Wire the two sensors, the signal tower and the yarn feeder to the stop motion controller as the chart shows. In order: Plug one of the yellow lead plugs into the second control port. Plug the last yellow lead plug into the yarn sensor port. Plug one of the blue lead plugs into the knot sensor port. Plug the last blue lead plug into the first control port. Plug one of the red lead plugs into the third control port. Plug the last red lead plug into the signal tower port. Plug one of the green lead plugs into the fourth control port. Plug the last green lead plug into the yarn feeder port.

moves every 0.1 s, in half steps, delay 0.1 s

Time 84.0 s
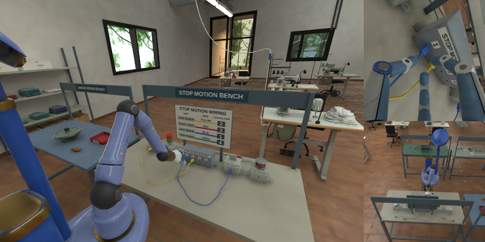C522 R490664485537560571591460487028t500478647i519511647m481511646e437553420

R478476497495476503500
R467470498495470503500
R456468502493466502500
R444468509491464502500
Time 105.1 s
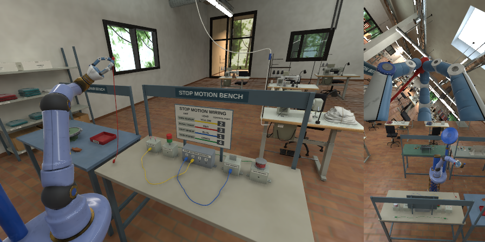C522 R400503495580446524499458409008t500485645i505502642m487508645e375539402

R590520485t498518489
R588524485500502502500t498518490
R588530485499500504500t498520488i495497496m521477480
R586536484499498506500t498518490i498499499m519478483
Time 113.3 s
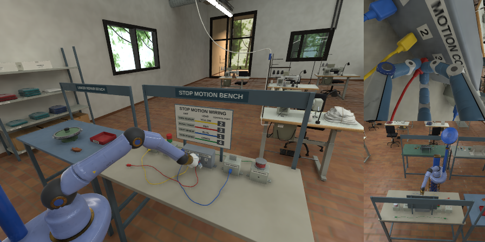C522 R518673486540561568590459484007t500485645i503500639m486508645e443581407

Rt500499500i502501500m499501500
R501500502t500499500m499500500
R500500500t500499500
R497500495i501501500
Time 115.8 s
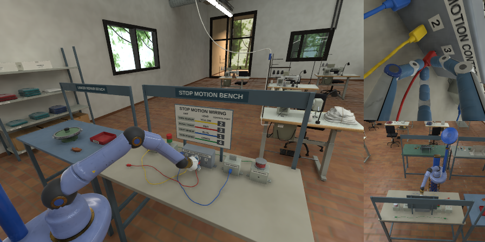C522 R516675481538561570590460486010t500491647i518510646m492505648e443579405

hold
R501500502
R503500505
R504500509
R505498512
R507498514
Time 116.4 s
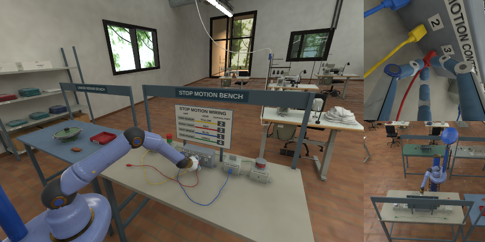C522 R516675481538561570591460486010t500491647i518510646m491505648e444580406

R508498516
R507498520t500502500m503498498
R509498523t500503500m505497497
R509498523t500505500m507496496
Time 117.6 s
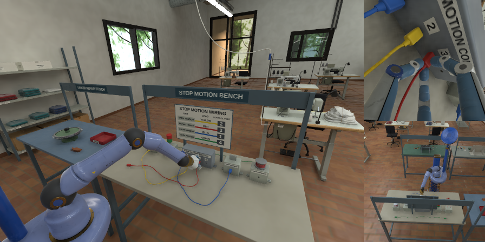C522 R517675483537562569591461486011t500490649i518510646m490505647e444581406

hold
R511494515t500496497i494497500m497502499
R509494513t500489497i499499501m492506499
R505496505t500486496i501501500m489508498
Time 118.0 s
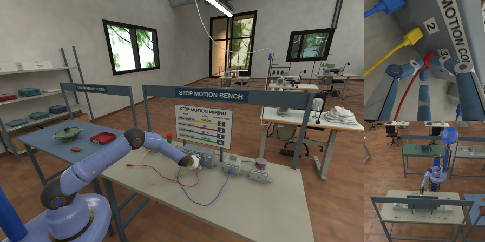C522 R517674483537562569591461487012t500489648i517510646m490504647e444581406

R495496495t500488498m489508500
R488492481t500494500m495503501
R486484472t500501501m500500501
R482470465t500504502
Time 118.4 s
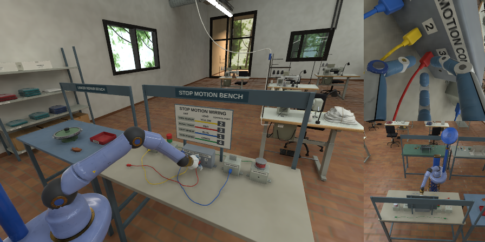C522 R517673482538561570590460486031t500474645i518511646m479512646e444579405

R481458462
R483460467
R487472478
R492486490
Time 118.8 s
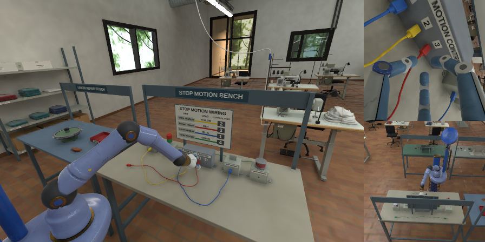C522 R513666475538560570590459486027t500478647i518511646m481511646e440570401

hold
hold
hold
R499498498500496502500t500498500i503501500m498501500
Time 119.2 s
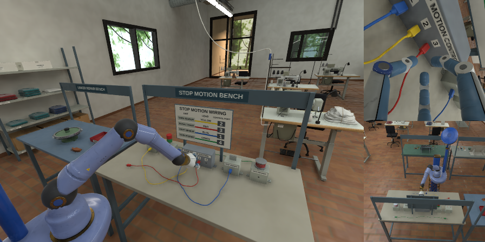C522 R512664473538561570590460486027t500478647i518511646m481511646e439568400

R495498497500492502500
R487496495500484500500
R477492494498476500500
R464492495498470501500
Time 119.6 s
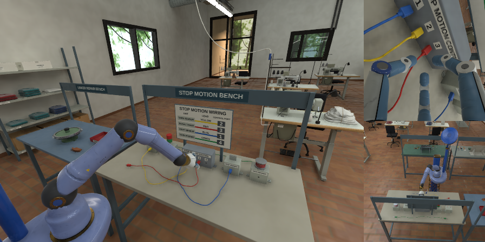C522 R510663473532561573591460494031t500476647i521512646m480512646e440568398

R453492497498466501500
R440494502498464501500
R429494505498464501500
R421494509496464501500
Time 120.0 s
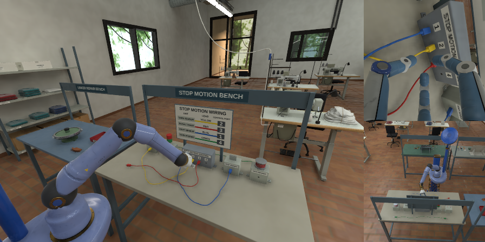C522 R498662472513562577590460517032t500476647i521512646m479512647e439566396

R414496514496464501500
R409498517498466501500
R404498520498466501500
R404498521498468501500
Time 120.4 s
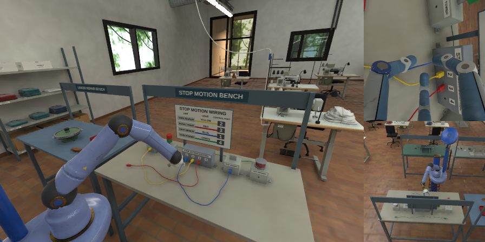C522 R479661475493564576583461540032t500476647i521512646m479512647e435562397

R402500523498468501500
R403500523498468501500
R403502523498468500500
R403502523498470500500
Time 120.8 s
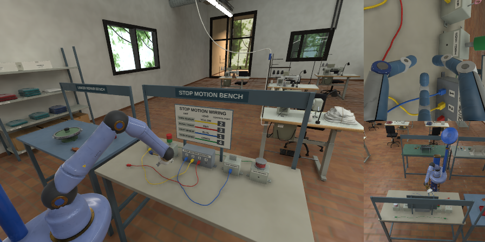C522 R457661479476565572571462559032t500476647i521512646m479512647e430559401

R405502526496470499500e482494516
R405506526496470501500
R405506526498468501500
R405508526498468500500
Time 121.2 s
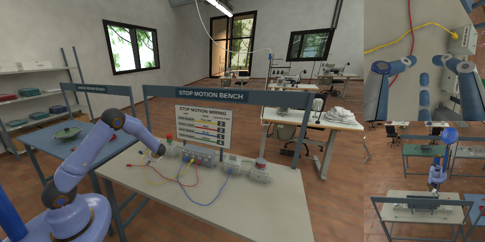C522 R436662484461567563556463574032t500476647i521512646m479512647e426558404

R407510524499468498500
R411510525498468500500
R418512525498466500500
R424514522499464498500
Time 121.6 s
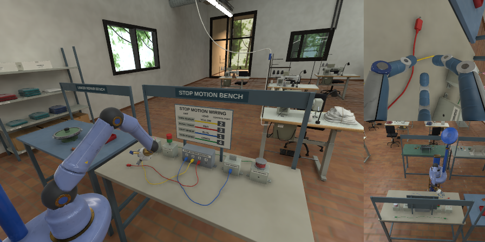C522 R416664489448568552537463585032t500476647i521512646m479512647e421559411

R429516521497464497500
R442516518497466497500
R453518515498466500500e496530534
R468518513500470500500
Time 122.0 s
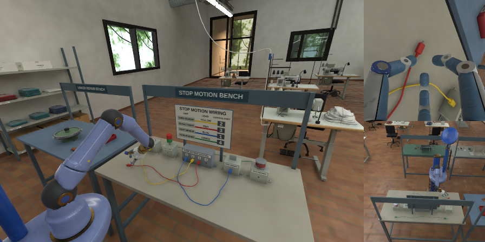C522 R401668493438570535512464593032t500476647i521512646m479512647e417563420

R479516509500474498500
R486512505499480498500
R493508502498488500500
R498504501
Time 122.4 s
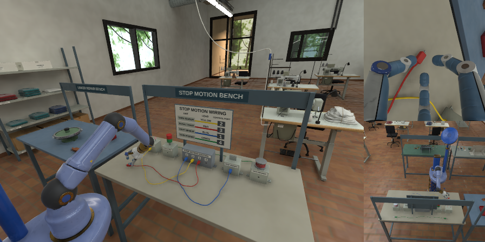C522 R397671494433571523495465594032t500476647i521512646m479512647e417569426

hold
hold
hold
R497504503500496500500
R492510506500492500500
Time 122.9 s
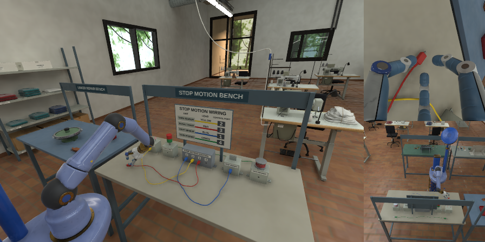C522 R397672494433571522494465594032t500476647i521512646m479512647e416570426

R486518513500486500500
R482524514502484500500
R484526513502486500500
R487526509500490500500
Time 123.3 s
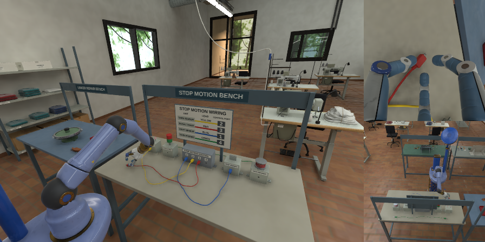C522 R394675497431571516485465592032t500476647i521512646m479512647e416575430

R492524506
R495520503
R496512499
R498508500
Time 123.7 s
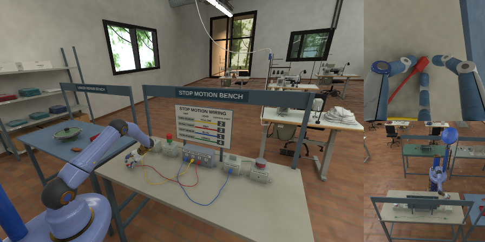C522 R392680498430570513481465592031t500477646i521512646m479512647e415580434

Rt500497501
hold
R500506502t500496501
Rt500495502
Rt500499501i498499500m501498500
Rt500506501i493496500m506496500
Rt500505501i494497500m505496500
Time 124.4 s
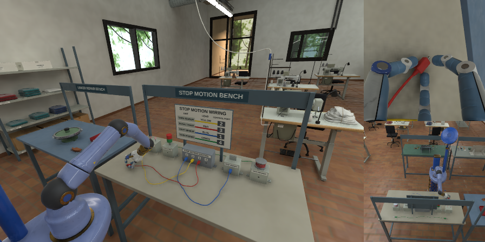C522 R392681498430571513481465592028t500479645i520511646m481512646e415580434

Rt500507497i488493494m511493494
Rt500515492i478487486m522486486
Rt500521487i473484479m528482478
Rt500518490i484491489m522483484
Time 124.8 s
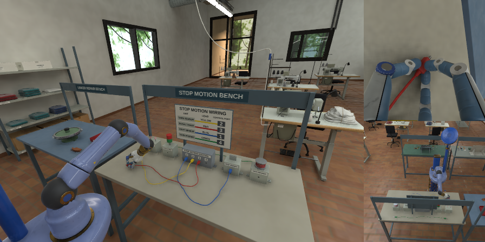C522 R392681498430571513481465592009t500486644i506504641m488510644e415581434

Rt500518489m523483482
Rt500520488m525482481
Ri488493492m525481480
hold
R500496500
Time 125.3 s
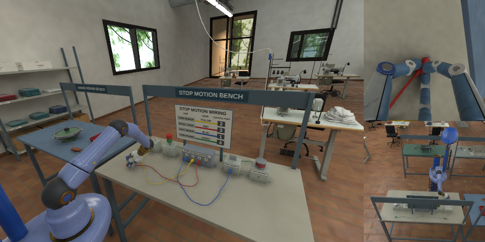C522 R392681498430570513482465592007t500486644i504502639m487510645e416581434

R500492500
R502482499500504500500i488493493m524480480
R502474499500510500500t500515492i495497498m518482486
R507468498502520500500t500513493i498499500m516483488e506464475
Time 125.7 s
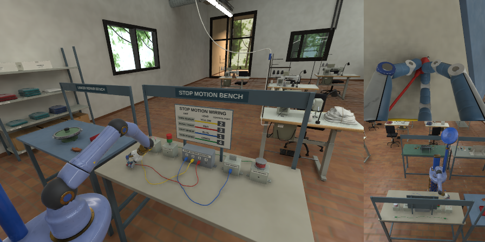C522 R392679498430570514483465592006t500486644i503502639m487509645e415579433

R509466496501526502500e508458467
R516466496501530502500m516483487e509458465
R520470495501534502500
R526472494501536504500
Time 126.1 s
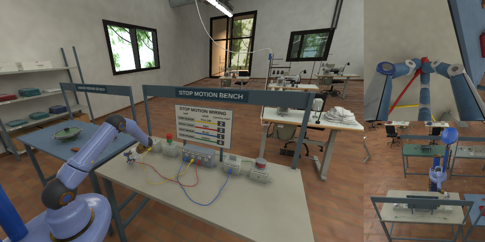C522 R394673498434570527500464593007t500485645i503502639m487509645e416570427

R531474493501534504500t499514492i499500500m516482486
R536478495501534502500
R541482494502534500500
R543484492501534502500
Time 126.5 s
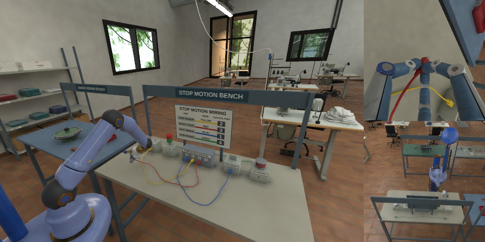C522 R401667497441568544525463590007t500485645i503502639m487509645e418563419

R547486493503536503500
R549488494504536501500t499515491i500500501m516481486
R551492494502536500500
R553494495502534500500
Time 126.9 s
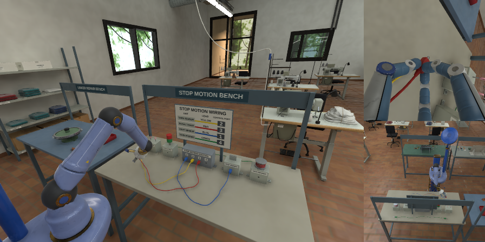C522 R411664496454566559548462579007t500485645i504502640m487509645e419558413

R553496495504534501500
R555496495504536501500e516494475
R552498497502536500500
R554502497502536500500t499516491i500500501m516480485
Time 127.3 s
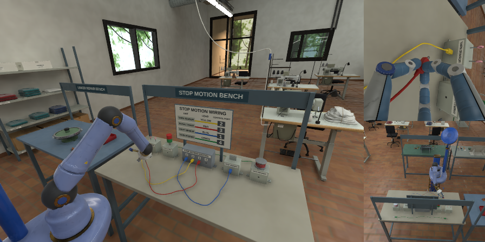C522 R423663496471564571567461563008t500485644i504502640m487508645e422556408

R552504498504534501500t499517490i499500500m518479484
R549504500504534501500t499520488i496498498m520478481
R549506502502536500500t499522486i493496495m523477478
R545508503502536499500t499523485i492495494m524476477
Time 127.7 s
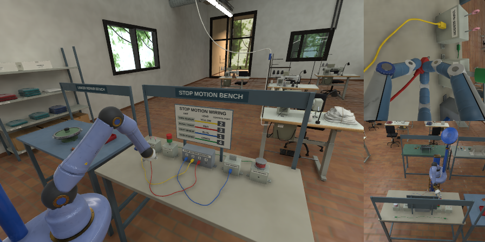C522 R435664496490563577582461543008t500485644i505502641m487508645e423556406

R542508504504536499500t499523485
R537508507504536499500t499522486i493496495
R535510509502536499500t499521487
R530514512503536497500
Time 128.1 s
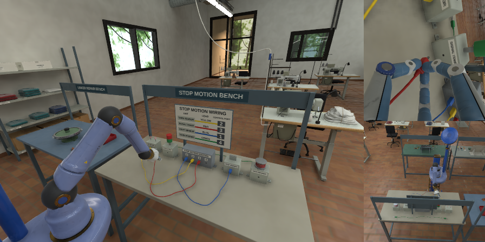C522 R445666497510561578590461519007t500486644i504502640m487508645e420557410

R526514513503536497500t499522486i494496496
R519512513503532497500
R514510512503528497500
R508508508502520499500t499521487i495497497m524475477
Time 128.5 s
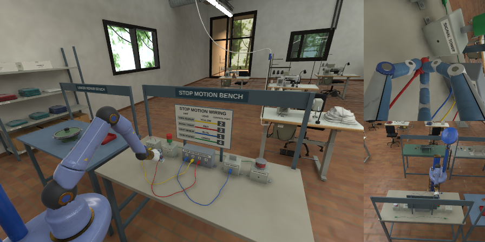C522 R452669499530560574592460495007t500486644i504502640m487508645e413559419

R502504507502512499500
R501502504500506498500t499519488i498499499m521476479
Rt499515492i503501503m516480486
R500500502500502500500t499516491m517480485
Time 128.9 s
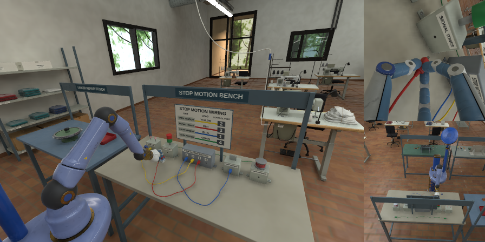C522 R453670500538559571590459486007t500485644i504502640m487508645e409561423

R500498500t499517490i503501502
Rt499517491i500500499
Rt499517491i499499499
R500502506t499517491
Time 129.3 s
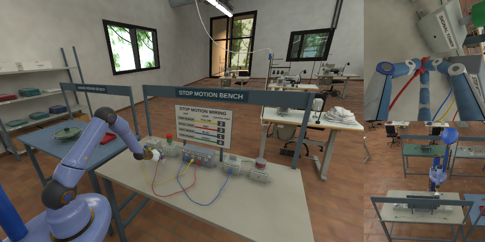C522 R453670500539559571590459485009t500485644i507503642m487508645e408561424

R502504515t499517490
R506506526498500501500t499514492i501500500m514483488
R508506535496500501500t499516491i498499499m517481486
R508506541496502501500t499516491
